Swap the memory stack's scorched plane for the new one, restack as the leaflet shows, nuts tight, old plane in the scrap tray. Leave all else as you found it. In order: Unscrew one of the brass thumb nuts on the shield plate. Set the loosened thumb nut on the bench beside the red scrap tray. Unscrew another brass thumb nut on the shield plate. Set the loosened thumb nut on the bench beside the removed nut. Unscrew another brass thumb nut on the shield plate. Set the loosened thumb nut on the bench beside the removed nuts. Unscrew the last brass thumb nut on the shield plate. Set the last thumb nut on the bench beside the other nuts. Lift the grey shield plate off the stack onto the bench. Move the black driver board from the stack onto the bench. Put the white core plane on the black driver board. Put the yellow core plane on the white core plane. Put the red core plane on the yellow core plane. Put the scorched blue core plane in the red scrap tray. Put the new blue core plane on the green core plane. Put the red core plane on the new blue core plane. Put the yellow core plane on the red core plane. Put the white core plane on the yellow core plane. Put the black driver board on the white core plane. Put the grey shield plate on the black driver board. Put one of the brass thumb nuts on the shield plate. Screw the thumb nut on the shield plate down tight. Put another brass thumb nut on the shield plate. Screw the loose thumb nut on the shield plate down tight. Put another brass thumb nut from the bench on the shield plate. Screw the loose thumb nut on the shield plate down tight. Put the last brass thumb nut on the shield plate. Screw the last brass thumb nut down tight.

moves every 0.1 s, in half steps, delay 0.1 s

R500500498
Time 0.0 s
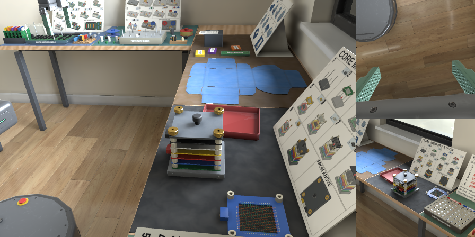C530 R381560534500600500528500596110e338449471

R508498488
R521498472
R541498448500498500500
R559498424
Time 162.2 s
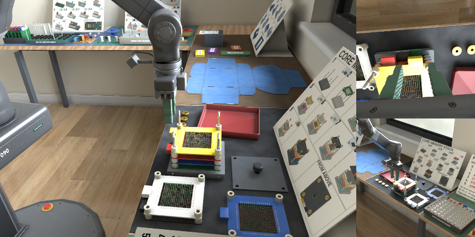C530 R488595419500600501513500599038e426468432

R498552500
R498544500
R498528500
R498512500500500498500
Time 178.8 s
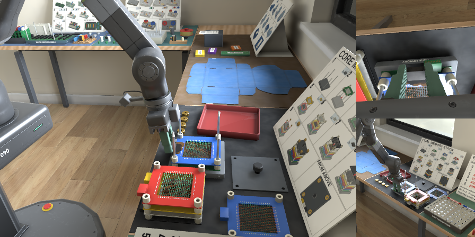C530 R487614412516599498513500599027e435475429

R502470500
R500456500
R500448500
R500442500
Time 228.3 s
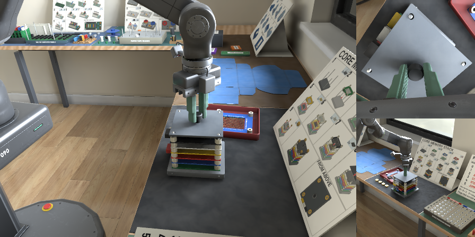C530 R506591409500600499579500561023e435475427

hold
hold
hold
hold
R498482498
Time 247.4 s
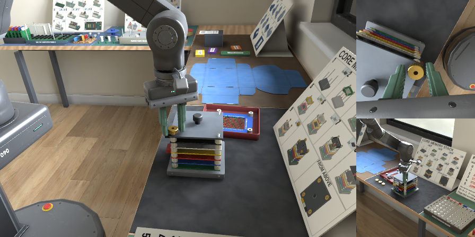C530 R490592398500600500416500445031e428469421

R498498500500390500483
R498498500500430500500
R498498500500480500500
R498500500500544500500
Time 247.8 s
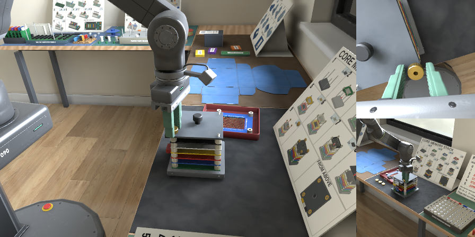C530 R490592398499600500466500406031e428469421

R498498500500594498500
R498498500500614498500
R498498500500618500500
R498498500500618500500
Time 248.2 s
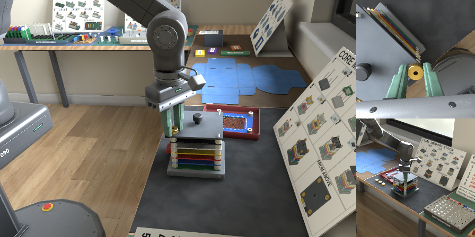C530 R490592397500600500414500449023e428469421

R500498500500618500500
R500500500500620500500
R500500500500620500500
R500500500500618500500
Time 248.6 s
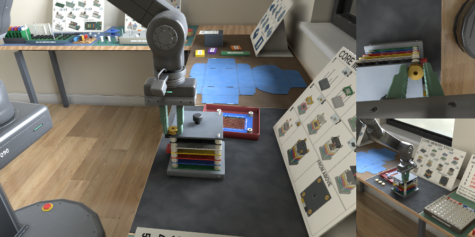C530 R490592397500600500403500525023e428469421

R500500500500618500500
R500500500500618500500
R502498500500618500500
R502498500500618500500
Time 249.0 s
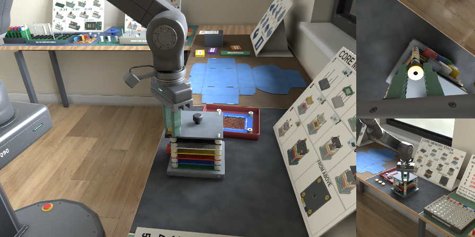C530 R490592398500600500469500595023e428469421

R502500500500618498500
R502500500500620498500
R502500500498620498500
R502500498498618500500
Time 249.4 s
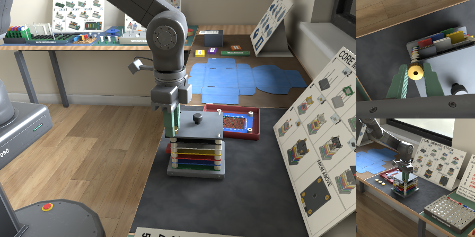C530 R490592398500600500546500589023e428469421

R502498498500618500500
R502500498500618498500
R500500498498618498500
R500500498498618500500
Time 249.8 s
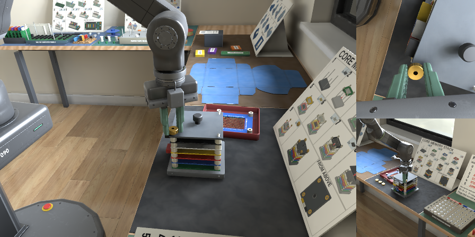C530 R490592398500600500598500520023e428469421

R500500498500620500500
R500500498500620500500
R500500498500618500500
R500500498500618500500
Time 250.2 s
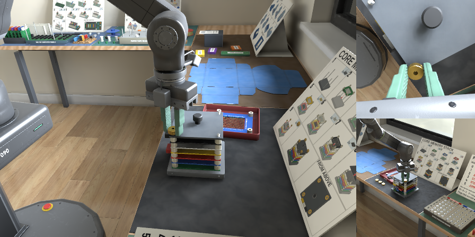C530 R490592398500600500576500435023e428469421

R500498498500610500500
R500498498500568500500
R498498498500524500500
hold
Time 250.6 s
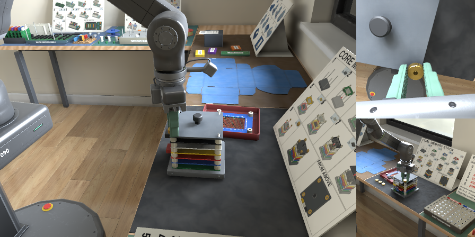C530 R490592398500600500513500401023e428469421

hold
R498498498500498500510
R498498498500488500508
R498498498500448500500
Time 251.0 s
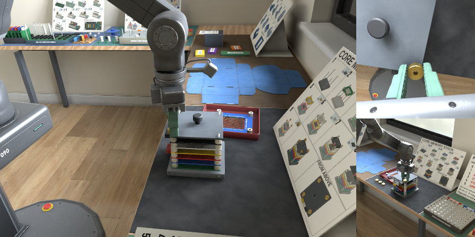C530 R490592398500600500515500401023e428469421

R498498498500404500500
R498500500500386498500
R498500500500382498500
R498498500500382500500
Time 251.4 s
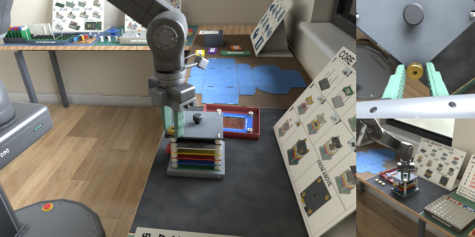C530 R490592397500600500581500441031e428469421

R500498500500382500500
R500500500500382500500
R498500500500382500500
R498498500500382500500
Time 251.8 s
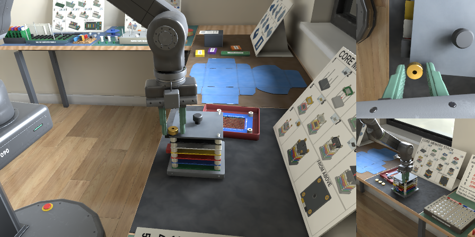C530 R491592397500600500596500527031e428469421

R498498500500384500500
R498498500500384500500
R498498500500382500500
R498498500500382500500
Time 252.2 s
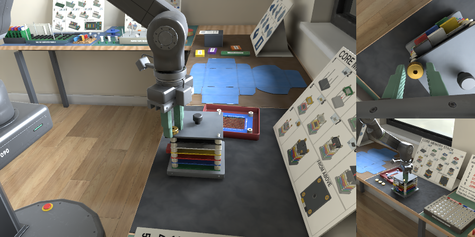C530 R491592398500600500550500586031e428469421

R498498500500382500500
R498500500500382500500
R498500500500382500500
R498498500500382500500
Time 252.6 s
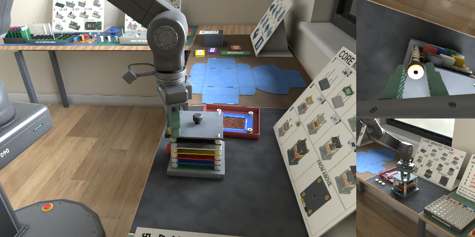C530 R490592398500600500464500593031e428469421

R498498500500382500500
R498498498500384500500
R498498498500384500500
R498498500500382500500
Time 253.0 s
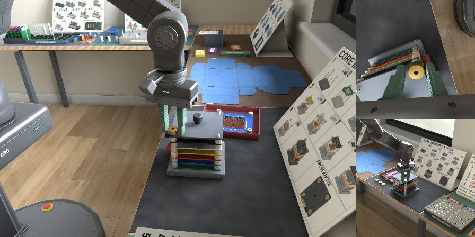C530 R490592397500600500402500520031e428469421

R498498500500382500500
R498500500500382500500
R498500500502382500500
R498498500502382500500
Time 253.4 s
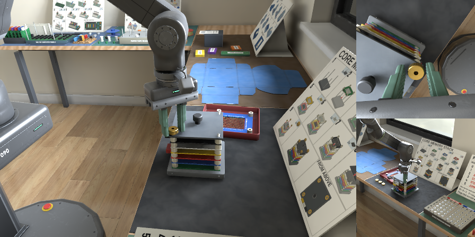C530 R490592398499600500423500436031e428469421

R498498498500390498483
R498498500500430498500
R498498500500480500500
R500498500500544500500
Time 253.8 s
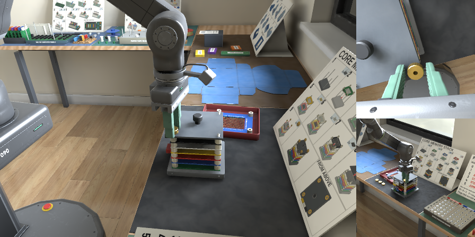C530 R490592398500600500465500406031e428469421

R498500500500594500500
R498500500500614500500
R498500500500618500500
R498500500500618500500
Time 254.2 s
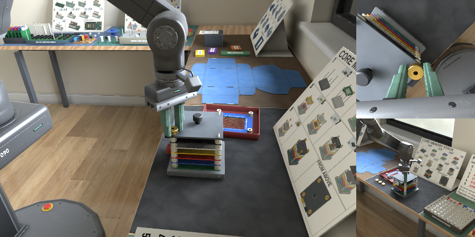C530 R490592397500600500409500459024e428469421

R500500500500618500500
R500500500500620500500
R500500500500620500500
R500500500500618500500
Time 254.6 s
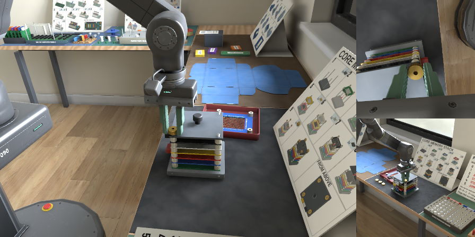C530 R490592397500600500407500536024e428469421

R500500500500618500500
R500500500500618500500
R502500500500618500500
R502500500500618500500
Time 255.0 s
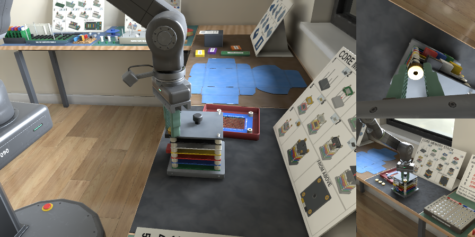C530 R490592398500600500469500595024e428469421

R502500500500620500500
R502500500500620500500
R502500500500618498500
R502500498498618498500
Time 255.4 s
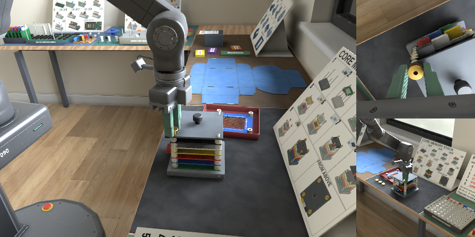C530 R490592398500600500564500577024e428469421

R502500498498618500500
R502500498500618500500
R502500498500618500500
R500500498498618500500
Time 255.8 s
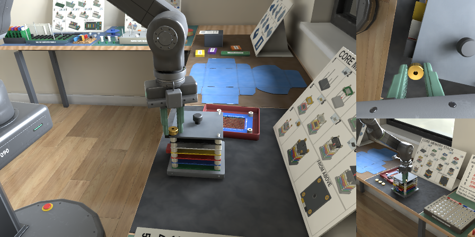C530 R490592398500600501600500498024e428469421

R500500498498620500500
R500500498500620500500
R500500498500618500500
R500500498500618500500
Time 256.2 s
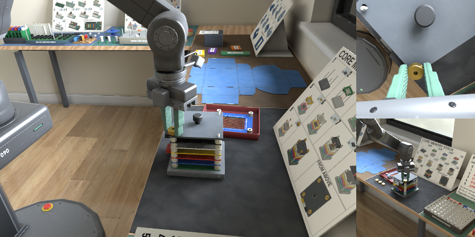C530 R490592398500600500560500420024e428469421

R500500498498610500500
R498500498498568500500
R498500498500524500500
hold
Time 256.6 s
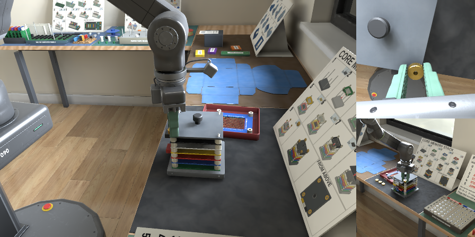C530 R490592398499600500512500401024e428469421

hold
R498500498500498498510
R498500498500488498507
R498500498500446500500
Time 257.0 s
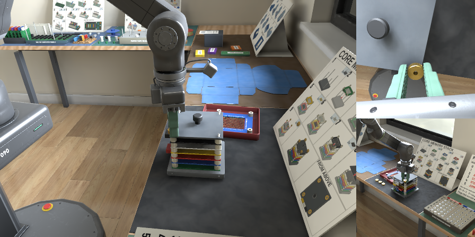C530 R490592398500600500513500401024e428469421

R498500498500404500500
R498498500500386500500
R498498500500382500500
R500498500500382500500
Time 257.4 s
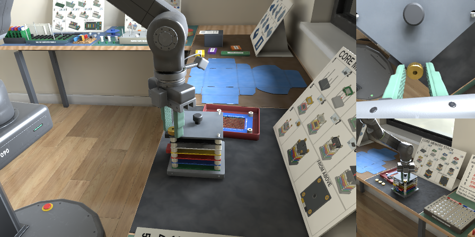C530 R490592398500600500574500433031e428469421

R500498500500382500500
R498498500500382500500
R498498500500382500500
R498500500500382500500
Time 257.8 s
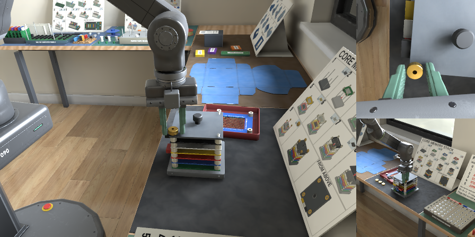C530 R490592398500600500596500527031e428469421

R498500500502384500500
R498498500502384500500
R498498500500382500500
R498498500500382500500
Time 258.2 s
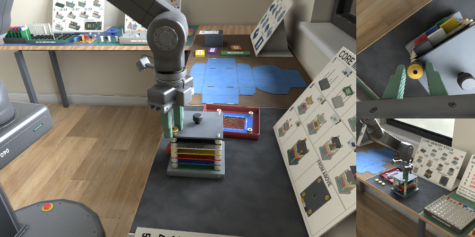C530 R490592398500600500540500592031e428469421

R498500500500382500500
R498498498500382500500
R498498500500382500500
R498498500500382498500
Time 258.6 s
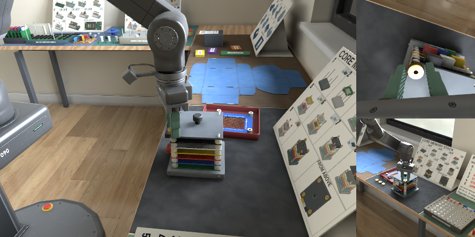C530 R490592398500600500454500589031e428469421

R498500500500382500500
R498498500500384500500
R500498500500384500500
R498498498500382500500
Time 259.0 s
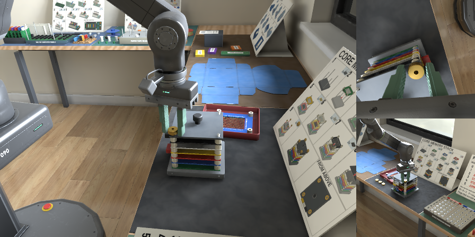C530 R491592398500600500405500531031e428469421

R498500500500382500500
R498500500500382500500
R498498500500382500500
R498498500502382500500
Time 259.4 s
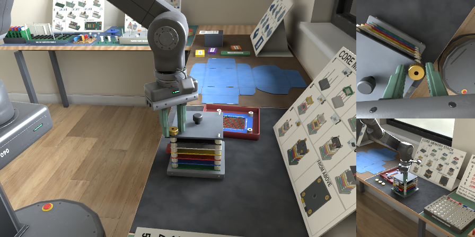C530 R491592398500600500423499436031e428469421

R498498500502390500483
R498498498500430500500
R498498498500480500469
R498500500500544498500
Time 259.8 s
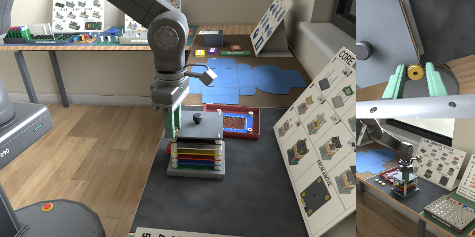C530 R490592398499600500465500406024e428469421

R498500500500594498500
R498500500500614500500
R498500500500618500500
R498500500500620500500
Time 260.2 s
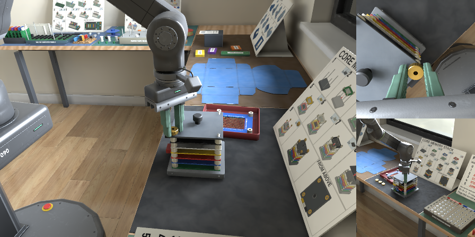C530 R490592397500600500414500448024e428469421

R500500500500620500500
R500500500500618500500
R500500500500618500500
R500500502500618500500
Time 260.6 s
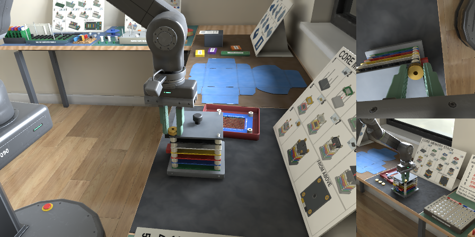C530 R490592397500600500406500535024e428469421

R500500502500620500500
R500500500500620500500
R502500500500618500500
R502500500500618500500
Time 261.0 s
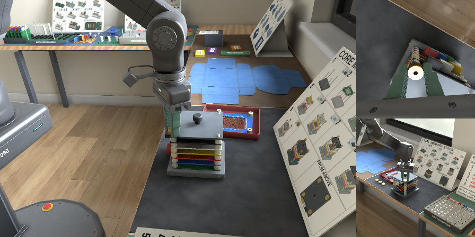C530 R490592398500600500469500595024e428469421

R502500500500620500500
R502500500500620498500
R502500500500620498500
R498500500500622500500
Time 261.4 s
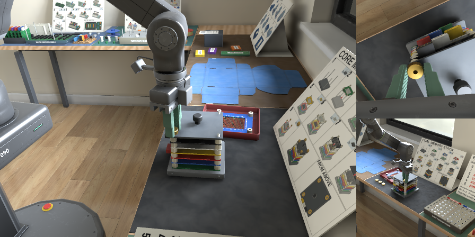C530 R491593398500600500554500584024e428469421

R498500500500620500500
R498500500500620500500
R498500502500622500500
R500500502500622500500
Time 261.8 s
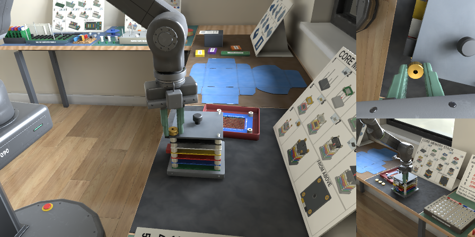C530 R490593397500600500600500510023e428469421

R500500502500622500500
R500500500500622500500
R500498500500620498500
R500498498500620498500
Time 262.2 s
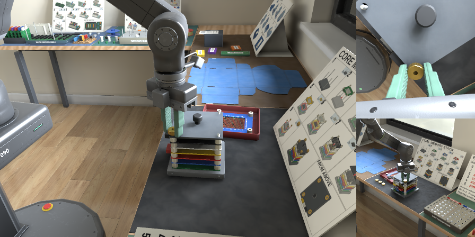C530 R490593398500600500561500421024e428469421

R500498498500612500500
R498498498500570500500
R498498500498528500500
hold
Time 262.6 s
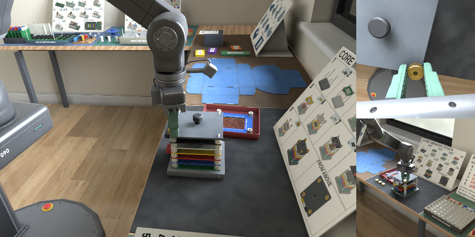C530 R490593398500600500512500401024e428469421

hold
R500498500500500500511
hold
hold
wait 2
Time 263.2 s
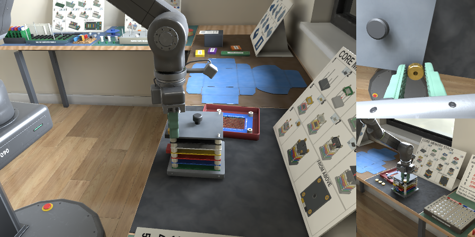C530 R491593398500600500512500401035e428469421

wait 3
R496484499
R496470503
R499464514500488500500
R502466534500474500500
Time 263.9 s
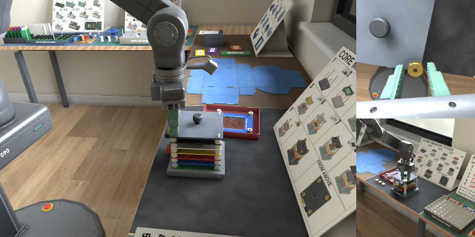C530 R490590398499600500512500401035e426468421

R504480568500462500500
R508492600500454500500
R509498616500450500500
R508502621502448500500
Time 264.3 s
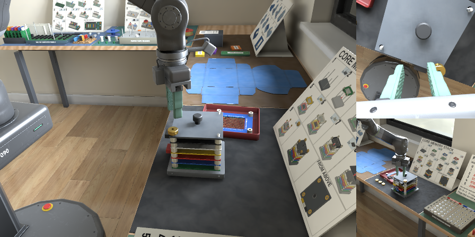C530 R492585415499600499542500409035e424466432

R507514619502444500500
R508528612502440500500
R508552600502436500500
R505576584502432500500
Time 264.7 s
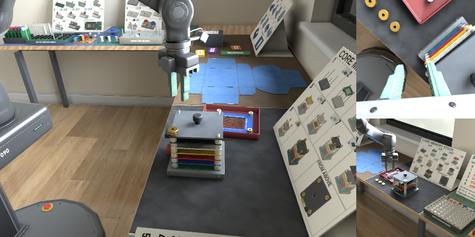C530 R495588438499600500573500431035e426468441

R503594560500434498500
R501598536500442498500
R499580516502458500500
R499552504502474500500
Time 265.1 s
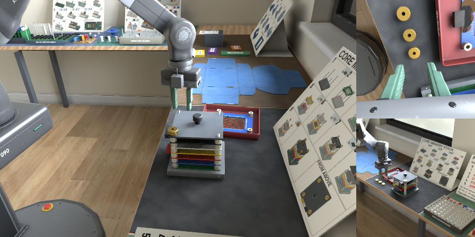C530 R496610453500600499597500478035e437482452

R498524498502488500500
hold
hold
hold
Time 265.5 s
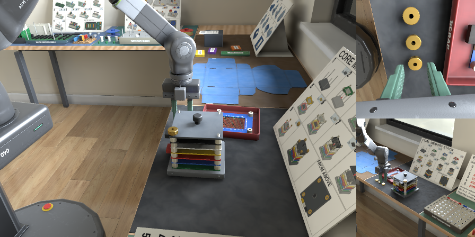C530 R496615453500600500599500486035e439484452

hold
R498512500
R496528501
R496534501
R498528498
